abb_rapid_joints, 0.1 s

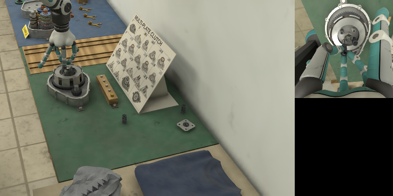R joints -38 33 101 0 46 102, 486 340 962, 0 0 -100, 45 -89 0, 15, tips 0 -15 145, 100 -33 140, 9 13 146, -9 12 146, -98 -32 142. Torso joints 724. Base. Camera 200 -1163 1859, 34 74 -58, 92 -38 6
MoveAbsJ [-38.5,32.9,100.9,0.1,46.3,101.7], vmax, fine, tool0;
g_MoveTo 14.7;
Set_thumb [0.0,-14.9,145.4];
Set_index [100.3,-32.9,139.6];
Set_middle [9.1,12.9,145.9];
Set_ring [-9.0,12.4,145.8];
Set_little [-97.6,-31.6,141.6];
Set_torso [724.5];
Set_base [0.0,0.0,0.0];

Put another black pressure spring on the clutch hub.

MoveAbsJ [-38.5,33.9,100.9,0.2,45.4,101.8], vmax, fine, tool0;
g_MoveTo 0.1;
Set_thumb [0.0,-8.1,141.7];
Set_index [100.2,-33.0,139.8];
Set_middle [5.5,7.3,142.3];
Set_ring [-4.7,6.8,142.1];
Set_little [-99.6,-32.2,140.2];
